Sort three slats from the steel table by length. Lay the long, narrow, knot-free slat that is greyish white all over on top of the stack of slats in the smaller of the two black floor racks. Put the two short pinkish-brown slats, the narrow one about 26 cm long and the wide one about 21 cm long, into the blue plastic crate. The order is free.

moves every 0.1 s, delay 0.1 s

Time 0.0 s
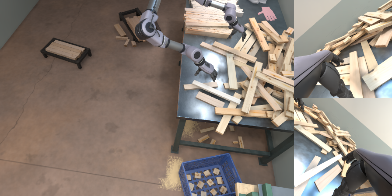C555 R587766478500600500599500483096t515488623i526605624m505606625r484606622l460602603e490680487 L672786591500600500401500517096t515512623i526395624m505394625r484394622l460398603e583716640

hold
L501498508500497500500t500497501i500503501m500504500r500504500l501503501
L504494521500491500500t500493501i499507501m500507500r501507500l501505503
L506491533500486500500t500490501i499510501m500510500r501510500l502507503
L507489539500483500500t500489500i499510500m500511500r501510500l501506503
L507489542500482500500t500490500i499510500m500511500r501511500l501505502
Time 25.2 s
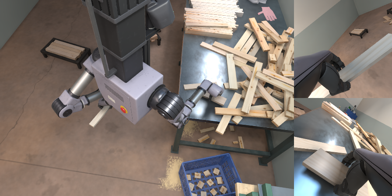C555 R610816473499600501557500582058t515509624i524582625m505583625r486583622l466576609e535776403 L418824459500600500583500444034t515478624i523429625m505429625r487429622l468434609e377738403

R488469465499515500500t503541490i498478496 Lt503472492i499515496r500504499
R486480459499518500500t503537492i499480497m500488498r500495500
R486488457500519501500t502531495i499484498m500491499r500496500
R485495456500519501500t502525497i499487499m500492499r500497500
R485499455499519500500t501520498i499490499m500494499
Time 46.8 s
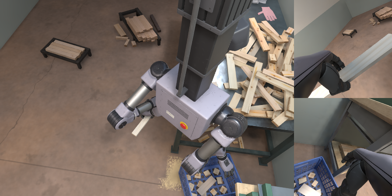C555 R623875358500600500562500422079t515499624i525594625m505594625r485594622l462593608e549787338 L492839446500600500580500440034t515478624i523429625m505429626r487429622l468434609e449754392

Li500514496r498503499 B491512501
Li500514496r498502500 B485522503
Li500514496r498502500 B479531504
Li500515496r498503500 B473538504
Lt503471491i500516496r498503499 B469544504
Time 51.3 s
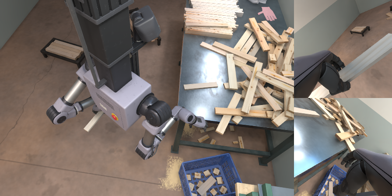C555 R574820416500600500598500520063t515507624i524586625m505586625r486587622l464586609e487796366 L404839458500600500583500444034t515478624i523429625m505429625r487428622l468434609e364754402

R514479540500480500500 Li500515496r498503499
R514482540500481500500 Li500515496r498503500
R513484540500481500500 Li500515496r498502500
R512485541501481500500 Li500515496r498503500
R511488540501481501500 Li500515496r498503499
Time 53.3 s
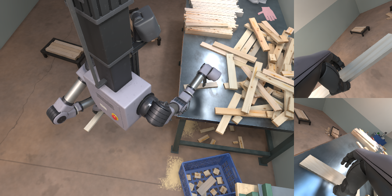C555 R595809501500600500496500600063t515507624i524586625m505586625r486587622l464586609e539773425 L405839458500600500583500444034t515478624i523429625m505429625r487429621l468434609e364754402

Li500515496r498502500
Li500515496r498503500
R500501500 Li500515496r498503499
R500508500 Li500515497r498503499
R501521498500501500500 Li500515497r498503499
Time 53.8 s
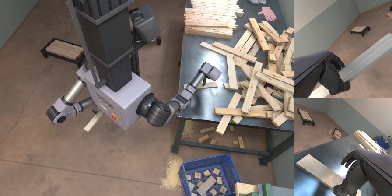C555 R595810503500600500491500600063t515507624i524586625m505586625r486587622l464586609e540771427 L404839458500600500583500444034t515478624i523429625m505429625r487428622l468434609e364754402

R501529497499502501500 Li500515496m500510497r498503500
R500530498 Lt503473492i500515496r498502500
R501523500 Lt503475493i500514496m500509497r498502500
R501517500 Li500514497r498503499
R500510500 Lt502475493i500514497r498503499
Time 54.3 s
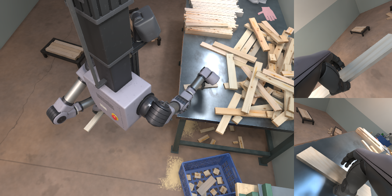C555 R595823503499600499493500600063t515507624i524586625m505586625r486587622l464586609e540772426 L404839458500600500583500444034t515478624i523429625m505429625r487428622l468434609e364754402

R500504500 Lt502474493i500514497r498503499
Rm500501501 Li500514496r498502500
R500502499 Lt502475493i500514496r498502500
Rt500504500i500496500m500497501r500496500l501497500 Li500514496r498502500
Rt500507500i499493500m500494500r501493500l501493500 Lt502474493i500514497r498503499
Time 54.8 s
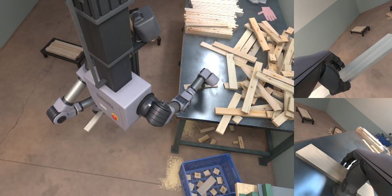C555 R595825503499600500493500600063t515507624i524586625m505585625r486587622l464586609e540772426 L404839458500600500583500444035t515478624i523429625m505429625r487429622l468434609e364754402

Rt500510500i499490500m500490500r501490500l502491500 Lt502472491i500515496r498503499
Rt500511500i499489500m500488500r501490500l502490500 Lt503471491i500516496m500510497r498503499
R499502499500500500500t499511500i500495500m500495500r500495500l501496500 Li500516496r498502500
Ri500495500m500496500r500495500l501496500 Lt503470491i500516496r498502500
Rt500506499r501494500l501495500 Li500516496r498503500
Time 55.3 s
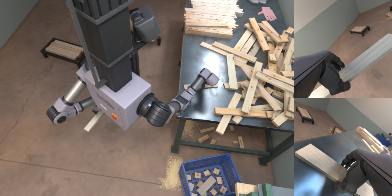C555 R596825503500600500493500600044t515515625i523575625m505575625r487575622l466575610e540772426 L405839458500600500583500444034t515478624i523429625m505429625r487429621l468434609e364754402

Rt502523495i499488497m500493498r500497499 Lt503471491i500516496r498503499
Rt504539488i498480495m500490497r500495499 Li500516496r498503499
Rt504543485i498478494m500489497r500494499 Lt502472492i500515496r498503499
Rt504544483i498476493m500487496l500499500 Li500515496r498502500
Rt504543484m500486496l501497500 Lt502473492i500515496r498502500
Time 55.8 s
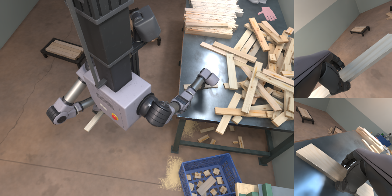C555 R595825503500600500493500600040t515518624i523573625m505573625r487573622l467570610e540772426 L405839458500600500583500444034t515478624i523429625m505429625r487429621l468434609e364754402

Rt504539486i498478493m500487496 Li500515496r498502500
Rt503535489i498480495m500488497r500494499 Li500515496r498503499
Rt503529492i499484496m500491498r500495499l500498500 Li500515496r498503499
R499496499t502522495i499487497m500493498r500496499 Lt503473492i500515496r498503500
R499483499t502519496i499489498m500493499 Li500515496r498502500
R499470492500503500500t501517497m500494499r500497499 Li500515496r498502500
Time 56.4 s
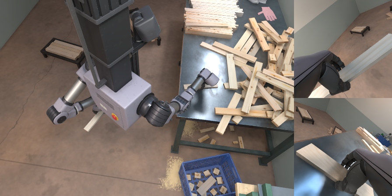C555 R595825503500600500493500600040t516518624i523573625m505573625r487573622l468567610e540772426 L404839458500600500583500444034t515478624i523429625m505429625r487428621l468434609e364754402

R499464479500508500500i499490498 Li500515496r498503499
R497467463500513500500t501522495i499488497m500493498l500501500 Li500515496r498503499
R496474453499517500500t502528494i499486497m500492498 Li500515496r498503499
R495482449499518501500t502531492i499484496m500491497 Li500515496r498502500
R495486448500519501500t502533491i499483496m500490497r500496499l500499500 Li500515496r498502500
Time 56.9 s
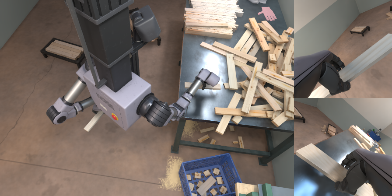C555 R594810492501600501507499600040t516517624i523572625m505573625r487573622l468566610e533782416 L404839458500600500583500444034t515478624i523429625m505429625r487429621l468434609e364754402

R495488446500519501500 Li500515496r498502500
R494491446499519501500t502531491 Li500515496r498503500
R494493448499519501500t502530492i499484496m500491497r500497499 Li500515496r498503499
R494495449499519500500t502528493l500501500 Li500515496r498503499
R494497448499520500500t502527494i499486497m500492498 Li500515497r498503499
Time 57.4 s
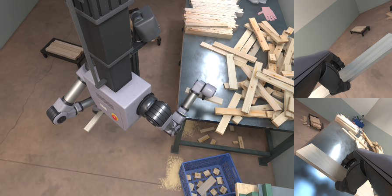C555 R590803461500600501544499590040t515517624i523572625m505573625r487573621l468566610e525793396 L404839458500600500583500444034t515478624i523429625m505429625r487429622l468434609e364754402

R493498449499519501500t502525494r500498500 Li500515497r498502500
R493499449500519501500t502524495i499487497 Li500515496r498502500
R493501450500519500500t502522495i499488497m500493498 Lt502474492i500515496m500509497r498502500
R491504450499519500500l500499500 Lt502475493i500514496r498502500
R490506450499519500500 Li500513497r498503500
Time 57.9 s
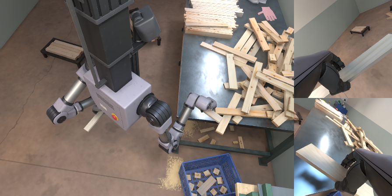C555 R587802437500600501570499571040t515517624i523573625m505573626r487574622l468567610e520797370 L404839458500600500583500444034t515478624i523429626m505429625r487428622l468434609e364754402

R489508452500519500500t502525494i499486497m500492497r500497499 Li500513497r498503499
R488511455500519500500t502528493i499484496m500491497r500496499 Li500514497r498503499
R487514456500519501500t502530492m500490497l500501500 Li500514497r498503499
R486517458500519501500t502531492i499483496 Li500514497r498502500
R485521461499519500500 Li500514496r498502500
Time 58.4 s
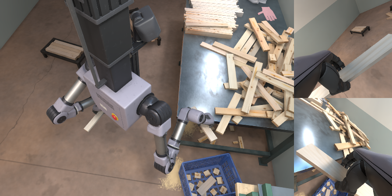C555 R580807409500600501592500538040t515518624i523573625m505573625r487573621l468566610e511790338 L404839458500600500583500444035t515478624i523429626m505429625r487429621l468434609e364754402

R483524464499519500500t503530492 Li500514496r498502500
R481527469500519500500 Lt503476493i500513496r498503499
R481530471500519500500t503528493i499485497m500491498r500497500l500499500 Lt503475493i500514497r498503499
R480533474500519500500t502527494i499486497 Lt503473492i500515496r498503499
R479533478499519500500t502526494 Lt502470491i500516496m500510497r498502500
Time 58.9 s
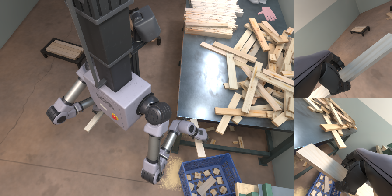C555 R570820390500600501600500504040t515517624i523573625m505573625r487573621l468567610e492783327 L404839458500600500583500444034t516478624i523429625m505429625r487429621l468434609e364754402

R478536481499519500500t502525495i499486497m500492498 Li500517496r498502500
R478538485500519500500t502523495i499487497l500501500 Li500516496r498502500
R477540487500519500500t502522495i499488497 Lt503471491i500516496r498503499
R477540489500519500500 Lt503472492i500516496r498503499
R476541492500519500500 Li500515496r498503499
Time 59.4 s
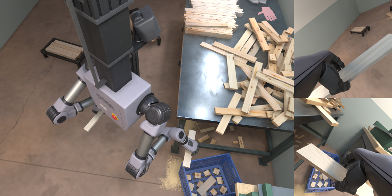C555 R559840380500600500595500469040t515517625i523573626m505573626r487573622l468566610e472782336 L404839458500600500583500444034t515478624i523429625m505429626r487428622l468434609e364754402

R476543494500519500500t502525494i499486497m500492497l500499500 Lt503473492i500515496r498502500
R475544496500519500500t502528493i499485497m500491497r500496499 Li500515496r498502500
R475546497500519500500t502529492i499484496 Li500515496r498502500
R476544499500518500500 Li500515496r498503500
R478540500500516500500l500501500 Li500515496r498503500
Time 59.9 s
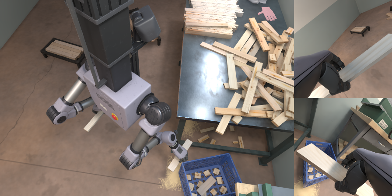C555 R545863377500600500578500438040t516517624i523572626m505573625r487573622l468566610e465784348 L404839458500600500583500444034t515478624i523429625m505429625r487428622l468434609e364754402

R485527501500511500500 Li500515496r498503499
R493512500t502528493i499485496 Li500515496r498503499
Rt502527494r500497499 Li500515496r498503499
R501499499500500501500t502526494i499486497l500499500 Li500515496r498502500
Rt502525494i499487497m500492497 Li500515496r498502500
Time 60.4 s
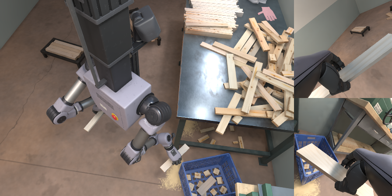C555 R539876378501600500567500426040t516517624i523572625m505573625r487573622l468567610e466787354 L404839458500600500583500444034t515478624i523429625m505429625r487429621l468434609e364754402

R500500501t502524495m500492498r500498500 Li500515496r498502500
Rt501523495i499488497m500493498 Li500515496r498503499 B502498500
Rt501524495i499487497 Li500515496r498503499 B506492499
Li500515496r498503499 B512483498
Rt502527494i499486497m500492498r500497499 Li500515496r498502500 B518474497
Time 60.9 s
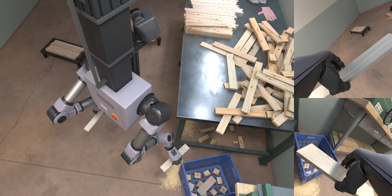C555 R539876378500600500567500425040t516517624i523572625m505573625r487573622l468566610e467787354 L405839458500600500583500444034t515478624i523429625m505429625r487429621l468434609e365754402

Rt502528493 Li500515496r498502500 B523465496
Ri499485497m500491498 Li500515496r498502500 B528458496
R502499499m500491497 Li500515496r498503500 B533453495
Rr500498500 Li500515496r498503500 B536449495
Rt502526494i499486497 Li500515496r498503499 B538446494
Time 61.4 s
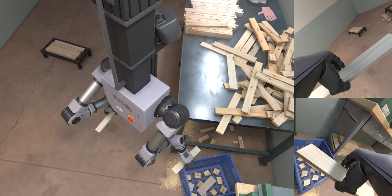C555 R562876373500600500566500424040t516517624i523572626m505573625r487573621l468566610e490787350 L429839455500600500582500443034t515478624i523429625m505429625r487428622l468434609e388754400

Li500515496r498503499 B539444494
Rt501525495i499487497m500492498 Li500515496r498503499 B539443494
Rt501524495 Li500515496r498502500 B537445494
Li500515496r498502500 B535449494
Li500515496r498502500 B532455495
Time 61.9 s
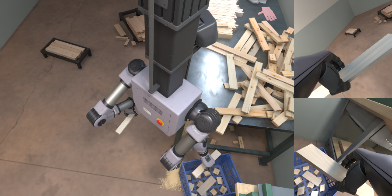C555 R594876366500600500564500423040t515517625i523572626m505572625r487573622l468566610e524787344 L463839451500600500581500442034t515478624i523429625m505429625r487429621l468434609e424754396

Li500515496r498503499 B527461496
Li500515496r498503499 B522468497
Li500515496r498503499 B517476497
Li500515496r498502500 B511484498
Li500515496r498502500 B505493499
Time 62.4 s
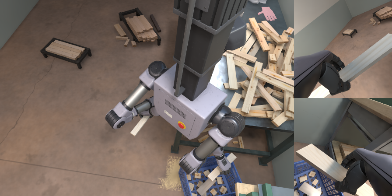C555 R621875359500600500563500422040t515517625i523572626m505573625r487573622l468566610e547787339 L491839447500600500580500440034t515478624i523429625m505429625r487429621l468434609e447754393

Li500515496r498502500
Li500515496r498503500
Li500515496r498503499
Li500515496r498503499
Li500515496r498503499
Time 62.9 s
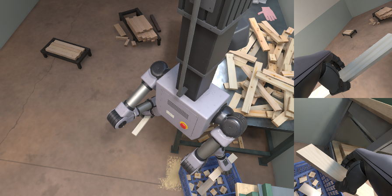C555 R622876359500600500563500422040t515517625i523572626m505573625r487573622l468566610e549787339 L493839447500600500580500440034t515478624i523429625m505429625r487429622l468434609e449754393

Li500515496r498502500
Li500515496r498502500
Li500515496r498502500
Li500515496r498503499
Li500515496r498503499
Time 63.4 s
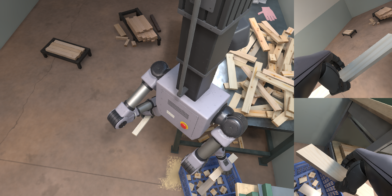C555 R623876359500600500563500422040t515517625i523572626m505573625r487573622l468566610e549787339 L493839447500600500580500440034t515478624i523429625m505429625r487428622l468434609e449754393

R500501500 L500501500i500515496r498503500
R500504500e500504500 L500504500i500515496r498502500e500504500
R500508500e500508500 L500508500i500515496r498502500e500508500
R500511500e499512500 L500511500i500515496r498503499e499512500
R500514500e499515500 L500513500i500515496r498503499e499515500
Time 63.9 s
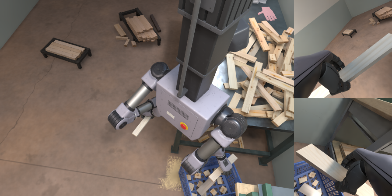C555 R623878359500600500563500422040t515517625i523572626m505573625r487573622l468566610e549788339 L493841447500600500580500440034t515478624i523429625m505429625r487428622l468434609e450756393

R500517500e499518500 L500517500i500515496r498503499e499518500
R500519500e500520500 L500520500i500515496r498502500e500520500
R500523500e501522500 L500523500i500515496r498502500e501522500
R500526500e502523501 L500525500i500515496r498502500e501523500
R500525500e502522501 L500525500i500515496r498503500e501523500
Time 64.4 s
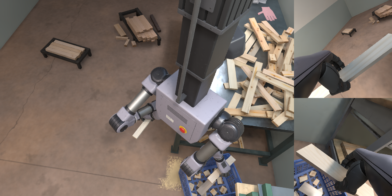C555 R623888359500600500563500422040t515517625i523572626m505573625r487573622l468566610e549798339 L493851447500600500580500440034t515478624i523429625m505429625r487428622l468434609e450766393

R500524500e501522500 L500524500i500515496r498503499e501523500
R500520500e500521500 L500520500i500515496r498503499e500521500
R500520500e500521500 L500520500i500515496r498503499e500521500
R500520500e500520500 L500520500i500515496r498502500e500520500
R500521500e500520500 L500521500i500515496r498502500e500520500
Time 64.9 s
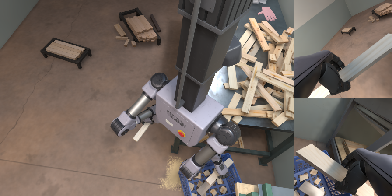C555 R623901359500600500563500422040t515517625i523572626m505573625r487573622l468566610e550810339 L493865447500600500580500440034t515478624i523429625m505429625r487429621l468434609e450778393

R500519500e500520500 L500520500i500515496r498502500e500520500
R500519500e499520500 L500519500i500515496r498503499e500520500
R500520500e500521500 L500519500i500515496r498503499e500520500
R500521500e500521500 L500520500i500515496r498503500e500521500
R500519500e500520500 L500519500i500515496r497502500e500520500
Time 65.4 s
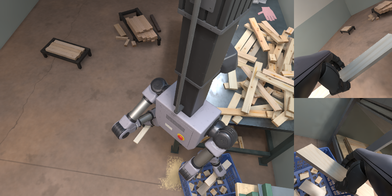C555 R623911359500600500563500422040t515517625i523572626m505573625r487573622l468566610e550821339 L493875447500600500580500440034t515478624i523429625m505429625r487429621l468434609e450789393

R500519500e499520500 L500519500i500515496r498502500e500520500
R500521500e500521500 L500522500i500515496r498503499e500522500
R500521500e500521500 L500521500i500515496r498503499e500521500
R500520500e500521500 L500520500i500515496r498503499e500521500
R500521500e500521500 L500521500i500515496r498502500e500521500
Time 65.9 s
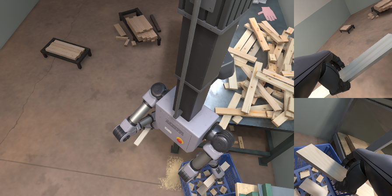C555 R623924359500600500563500422040t515517625i523572626m505573625r487573622l468566610e550832339 L493887447500600500580500440034t515478624i523429625m505429625r487429621l468434609e450800393

R500521500e500521500 L500521500i500515496r498502500e500521500
R500520500e500521500 L500520500i500515496r498502500e500521500
R500521500e500521500 L500521500i500515496r498503500e500521500
R500521500e500521500 L500520500i500515496r498503499e500521500
R500520500e500521500 L500519500i500515496r498503499e499521500
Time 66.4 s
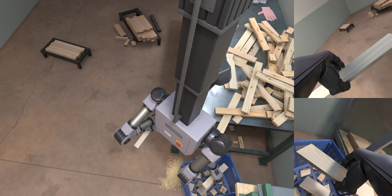C555 R623934359500600500563500422040t515517625i523572626m505573625r487573622l468566610e550844339 L493898447500600500580500440034t515478624i523429625m505429625r487428622l468434609e450811393

R501520500e500522500 L500520500i500515496r498503499e500521500
R500521500e500521500 L500522500i500515496m500510496r498502500e500521500
R500522500e501521500 L500523500i500515496r498502500e501522500
R500520500e500521500 L500520500i500515496r498502500e500521500
R500519500e499521500 L500519500t503472492i500515497r498503500e499520500
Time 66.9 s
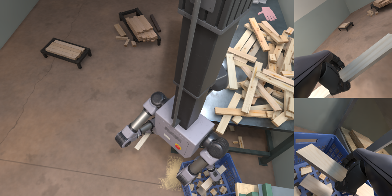C555 R623945359500600500563500422040t515517625i523572626m505573625r487573622l468566610e550855339 L493909447500600500580500440034t515478624i523429625m505429625r487428622l468434609e450823393

R500521500e500521500 L500521500i500515496r498503499e500521500
R500522500e500521500 L500521500t503471491i500516496r498503499e500521500
R500521500e500521500 L500520500t502472492i500515496r498503499e500521500
R500521500e499521500 L500520500i500515496r498502500e500521500
R500520500e500521500 L500521500i500515496r497502500e500521500
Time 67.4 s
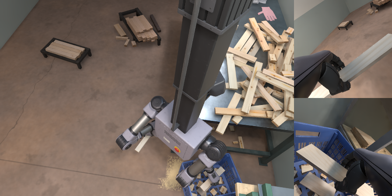C555 R623958359500600500563500422040t515517625i523572626m505573625r487573622l468566610e550866339 L493921447500600500580500440034t515478624i523429625m505429625r487429621l468434609e450834393

R500520500e500521500 L500521500i500515497r498502500e500521500
R500520500e500521500 L500520500t503472492i500515497r498503500e500521500
R500521500e499521500 L500520500i500515496r498503499e500521500
R500518500e499520500 L500518500t503473492i500515496m500510497r498503499e499520500
R500516500e497520499 L500516500t503474493i500514496r498503499e498519500
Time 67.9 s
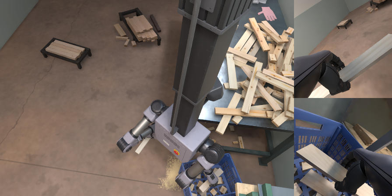C555 R623969359500600500563500422040t515517625i523572626m505573625r487573622l468566610e549878339 L493932447500600500580500440034t515478624i523429626m505429625r487429622l468434609e450845393

R500512500e498515499 L500512500i500514497r498502500e498515500
R499509500e499510500 L500509500i500514497r498502500e499510501
R500506500e500505500 L500505500i500514497r498502500e500506500
Lt502475493i500514496r498502500
Li500514496r498502500
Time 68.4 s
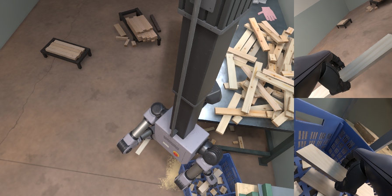C555 R623974359500600500563500422040t515517625i523572626m505573625r487573622l468566610e549885339 L493937447500600500580500440035t515478625i523429626m505429625r487428622l468434609e449852393

R500500500 Li500514496m500509497r498503499
Lt502474493i500514497r498503499
Lt502472492i500515497m500510497r498503499
R500503500 Li500515496r498502500
R500515499 Li500515496r498502500
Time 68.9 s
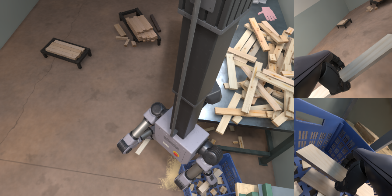C555 R623974359500600500563500422040t515517625i523572626m505573625r487573622l468566610e549885339 L493937447500600500580500440034t515478625i523429626m505429625r487429621l468434609e449852393

R501530497 Lt503473492i500515496r498502500
R502541497500501500500 Lt503474493i500514497r498503499
R502545497 Li500514497r498503499
R501546499 Li500514497r498503500
R500546499 Lt502475493i500514496r498502500
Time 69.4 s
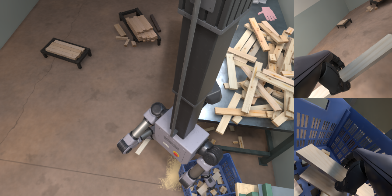C555 R623993358500600500562500421040t515517625i523572626m505573625r487573622l468566610e557890342 L493937447500600500580500440035t515478625i523429626m505429625r487429621l468434609e449852393

R499541500 Li500514496m500509497r498502500
R500535500 Lt502476493i500513496r498503499
R500526500 Lt503474493i500514497r498503499
R500518500 Lt503472492i500515497m500510497r498503499
R499511499 Lt503470491i500516496r498503500
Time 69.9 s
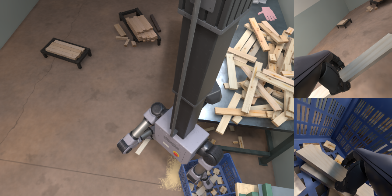C555 R624999358500600500562500421040t515517625i523572626m505573625r487573622l468566610e573895352 L493937447500600500580500440035t515478625i523429625m505429625r487429621l468434609e449852393

R499507499 Li500516496r498502500
Lt502472492i500516496r498502500
Lt502473492i500515496r498503499
L500500501t502474492i500515496r498503499
Lt502474493i500514497r498503499
Rt502519497i500491498m500494498r499499500l500501500 Li500514497r498502500
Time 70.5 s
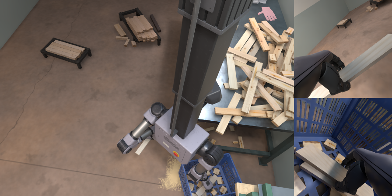C555 R624999358500600500562500421040t515517625i523572626m505572625r487573622l468566610e576896354 L493938447500600500580500440034t515478625i523429626m505429625r487429622l468434609e449852393

Rt501506499i500497499m500498499l500501500 Li500514497r498502500
R499500500t500499500i500501500m500501500r500501500 Lt502475493i500514496r498502500
Lt502476493i500514496m500509497r498502500
Ri500501500m500501500r500501500l500501500 Li500513497r498502500
R499499500t500499500i500501500m500501500r500502500l500502500 Lt503475493i500514497r498503499
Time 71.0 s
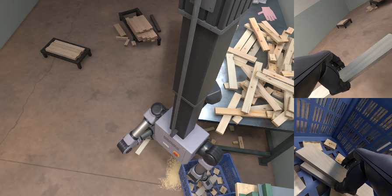C555 R623999358500600500562500421044t515514625i523573625m505574625r487574622l468567610e576896354 L493938447500600500580500440035t515478624i523429625m505429625r487428622l468434609e449853393

R499498500t500498500i500503500m500503500r500503500l499503500 Lt503472492i500515496m500510497r498503499
R500495500t500495500i501507500m500507500r499506500l498508500 Li500516496r498503499
R500490500t500493500i501510500m500509500r499509500l497512500 Li500515496r498502500
R500481500t500495500m500508500r499508500l497512500 Li500515496r498502500
R499472500t500498500 Li500515496r498502500
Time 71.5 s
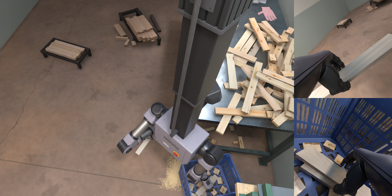C555 R623999358500600500562500421058t515509625i524582626m505582625r486582622l466578610e573895352 L493938447500600500580500440034t515478625i523429626m505429625r487428622l468434609e449852393

R499462500l499505500 Lt503473492i500515496r498503499
R500454499t500501500l499503500 Li500515496r498503499
R500449499 Li500515496r498503500
R501449499499498500500 Li500515496r498502500
R502447499500496500500 Li500515496r498502500
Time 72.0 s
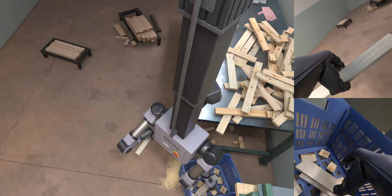C555 R623987358499600500562501422061t515508625i524585625m505585625r486585622l464585610e557890341 L493938447500600500580500440034t515478625i523429625m505429625r487429622l468434609e449852393

R504447499500494499500 Li500515496r498503499
R505447497500492499500 Li500515496r498503499
R507447496499490500500 Li500515496r498503499
R508448495499488500500 Lt502472492i500515496r498502500
R509448495500486500500 Li500515496r498502500
